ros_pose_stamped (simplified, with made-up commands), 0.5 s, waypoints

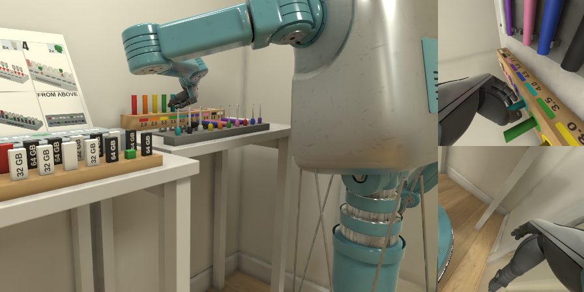R 151 -290 422, 1 0 -100, 100 1 1, 96, tips 15 -12 123, 21 106 124, 4 106 125. L 624 212 872, 78 32 -54, -35 93 5, 20, tips 15 -30 124, 24 -64 125, 6 -65 126. Base. Camera -417 802 962, 78 -59 -19, -60 -80 2
right_pose: {position: {x: 0.1507, y: -0.2898, z: 0.4221}, orientation: {x: 0.704, y: 0.710, z: 0.002, w: 0.002}}
right_gripper: {position: 0.0960}
right_thumb: {thumb_x: 0.0150, thumb_y: -0.0121, thumb_z: 0.1231}
right_index: {index_x: 0.0212, index_y: 0.1057, index_z: 0.1242}
right_middle: {middle_x: 0.0040, middle_y: 0.1063, middle_z: 0.1253}
left_pose: {position: {x: 0.6242, y: 0.2121, z: 0.8722}, orientation: {x: -0.146, y: 0.866, z: 0.106, w: 0.466}}
left_gripper: {position: 0.0199}
left_thumb: {thumb_x: 0.0150, thumb_y: -0.0295, thumb_z: 0.1244}
left_index: {index_x: 0.0236, index_y: -0.0639, index_z: 0.1251}
left_middle: {middle_x: 0.0062, middle_y: -0.0649, middle_z: 0.1258}
base: {forward: 0.0000, left: 0.0000, turn_left: 0.000}

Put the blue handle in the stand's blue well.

right_thumb: {thumb_x: 0.0150, thumb_y: -0.0120, thumb_z: 0.1231}
right_index: {index_x: 0.0212, index_y: 0.1056, index_z: 0.1243}
left_pose: {position: {x: 0.5647, y: 0.1982, z: 0.9291}, orientation: {x: -0.132, y: 0.970, z: 0.023, w: 0.204}}
left_gripper: {position: 0.0202}
left_thumb: {thumb_x: 0.0152, thumb_y: -0.0299, thumb_z: 0.1245}
left_index: {index_x: 0.0236, index_y: -0.0641, index_z: 0.1251}
left_middle: {middle_x: 0.0061, middle_y: -0.0644, middle_z: 0.1258}
